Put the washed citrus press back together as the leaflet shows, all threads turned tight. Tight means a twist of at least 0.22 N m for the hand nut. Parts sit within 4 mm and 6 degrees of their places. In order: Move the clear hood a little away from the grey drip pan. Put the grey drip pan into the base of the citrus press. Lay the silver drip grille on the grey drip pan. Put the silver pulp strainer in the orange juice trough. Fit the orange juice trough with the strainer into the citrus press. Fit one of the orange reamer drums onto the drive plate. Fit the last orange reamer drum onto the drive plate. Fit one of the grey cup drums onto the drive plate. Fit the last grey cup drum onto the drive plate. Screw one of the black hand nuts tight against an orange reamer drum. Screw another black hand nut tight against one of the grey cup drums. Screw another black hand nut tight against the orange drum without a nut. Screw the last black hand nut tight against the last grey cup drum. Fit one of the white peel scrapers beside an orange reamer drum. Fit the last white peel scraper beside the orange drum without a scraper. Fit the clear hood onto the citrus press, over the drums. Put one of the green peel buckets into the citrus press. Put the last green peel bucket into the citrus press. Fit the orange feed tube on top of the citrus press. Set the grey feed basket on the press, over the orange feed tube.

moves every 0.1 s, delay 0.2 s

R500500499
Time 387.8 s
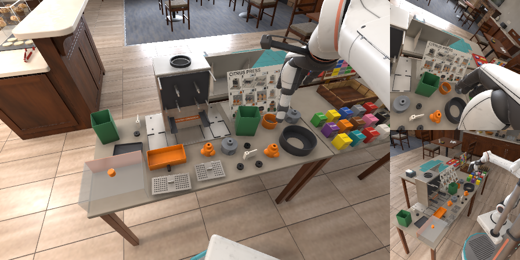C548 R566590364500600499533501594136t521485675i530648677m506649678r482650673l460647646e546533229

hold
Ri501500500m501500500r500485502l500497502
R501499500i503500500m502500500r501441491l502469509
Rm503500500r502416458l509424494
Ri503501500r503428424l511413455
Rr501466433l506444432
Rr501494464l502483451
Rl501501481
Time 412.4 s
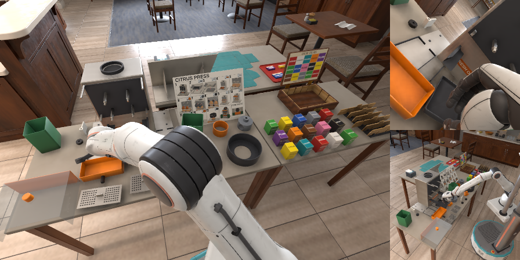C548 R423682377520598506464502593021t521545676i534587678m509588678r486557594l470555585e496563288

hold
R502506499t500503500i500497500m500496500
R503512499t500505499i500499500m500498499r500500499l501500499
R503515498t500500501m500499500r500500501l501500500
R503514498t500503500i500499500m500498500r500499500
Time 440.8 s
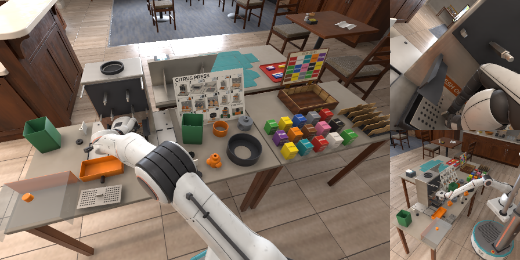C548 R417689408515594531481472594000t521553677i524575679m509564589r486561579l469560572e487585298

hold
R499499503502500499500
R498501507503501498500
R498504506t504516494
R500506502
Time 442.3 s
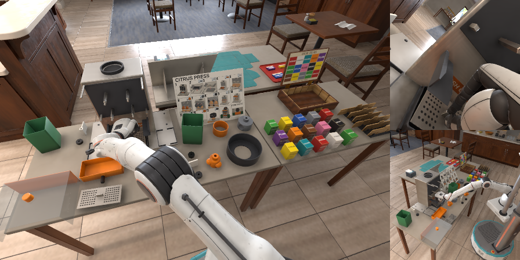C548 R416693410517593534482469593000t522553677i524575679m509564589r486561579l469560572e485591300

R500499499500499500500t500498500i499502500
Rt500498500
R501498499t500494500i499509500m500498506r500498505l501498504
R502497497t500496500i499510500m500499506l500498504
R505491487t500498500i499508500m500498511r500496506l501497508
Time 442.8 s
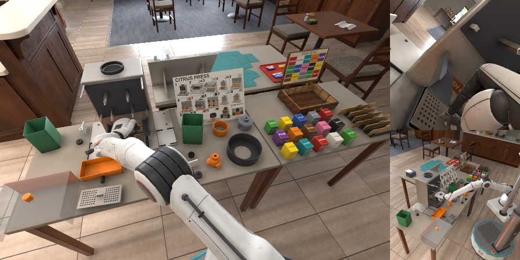C548 R416693410517593534481469593000t521549677i523578678m509564590r486560580l469559573e485591300

R507485474t500501500m500500506r500499507l500499505
R509481464m500501505l500500505
R511483460m500500503r500500506l500500502
R510486466m500500503r500500503l500500502
R507489475m500500503r500500503l501500502
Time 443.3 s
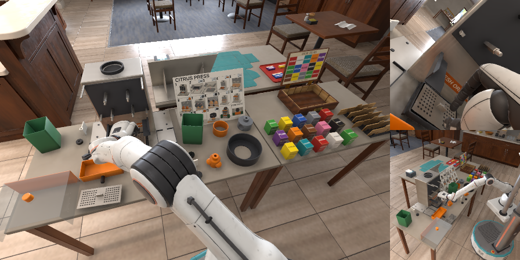C548 R419686397516592535481468593005t521548677i522586679m509563601r486558590l469557581e488576292

R505493486m500500503r500500502l501500502
hold
Rl500499501
Rl500499501
hold
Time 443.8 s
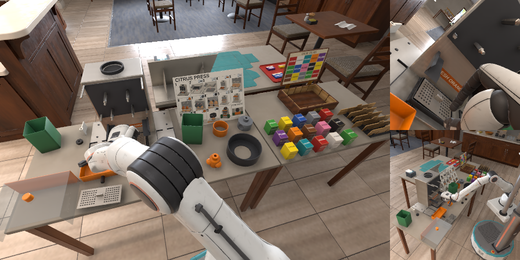C548 R421683390516593534482469593005t521548677i522586679m509562605r486557594l469557584e489571289

Rt500493502i500509502m499500506
Rt499474504i499527504m498502528l501500500
Rt500458503i506546502m498530559
Rt500447497i506543499m498576564
Rt501461495i506529496m501574542
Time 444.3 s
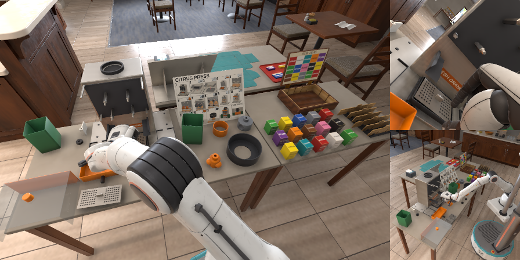C548 R421683390517593534482469593044t521524681i523613683m507565636r486557594l470556584e489571289

Rt500477495i507519495m502551512
Rt500492498m502524500
hold
hold
hold
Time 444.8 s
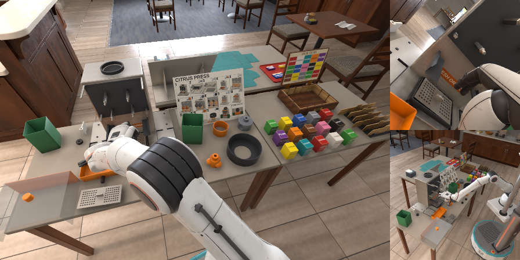C548 R421683390517593534482469593136t521485675i533648677m509649678r486557594l470556584e489571289

R498498486499500501500t500502501i500493502m500497500
R495498471498500502500t500508501i500487501m500491500
R493497460497500502500t500511501i500484501m500488500
R492498456496500503500t500513501i501489500m500488500
R489498448494499503500i501489500m500488500
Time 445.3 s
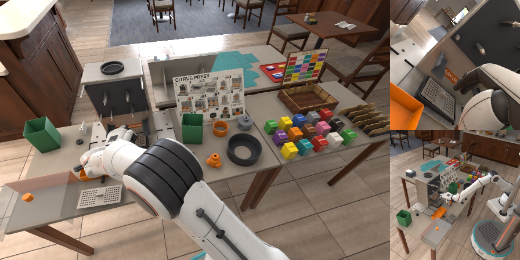C548 R419683380514594532482471594126t521490676i533635678m509641678r486557594l470556584e489567284

R486497442493499503500i500488500m500488500
R481497440492500504500i500488500m500488500
R478497442491500505500t500501498i500488500m500488500
R475497449490499505500t500508499i500488500m500488500
R474497457490499505500t500511500i500488500m500488500
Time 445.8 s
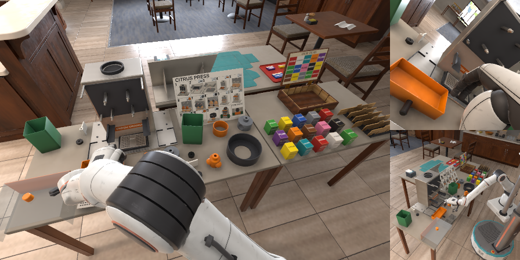C548 R410682349506598521483480597098t521500677i534617678m509622678r486557594l470556584e490559272

R474497467491499504500t500511500i500488500m500488500
R479497477493499503500t500512500i500488500m500488500
R488498489t500511500i500488500m500488500
R496499496498500502500t500511500i500495500m500488500
R500499500t500511500i500496500m500495500
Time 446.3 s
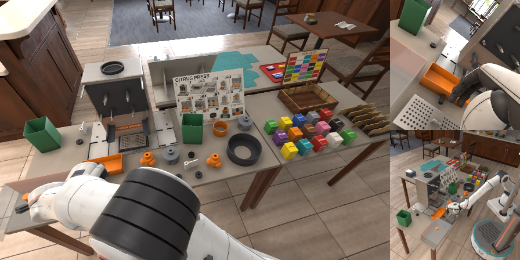C548 R398681333500600509483491598062t521518677i534598678m508603678r486557594l470556584e488559267

Rt500512500m500495500
Rt500512500
Rt500507500m501500500
Rt500503499i500497499m500497499r500500499
Rt500502500i500499500m500499500r499500500
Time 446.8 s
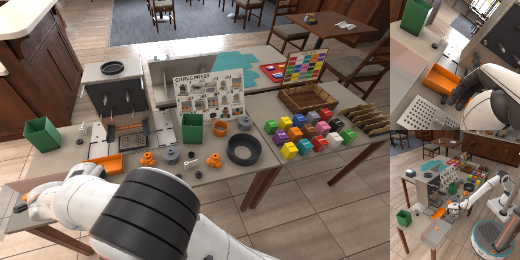C548 R397681333498600508483492598039t522534677i534594678m509595678r486557594l470556584e489559267

Rt500502500i500499500m500499500r499500500
Rt500508499i499498500m500498500r500500498l500500498
Rt500502500i500501500m501500500r501500500l500500501
Rt500503500i500500499m500499500l500500501
Rt500499500i500502500m500501500r500500501
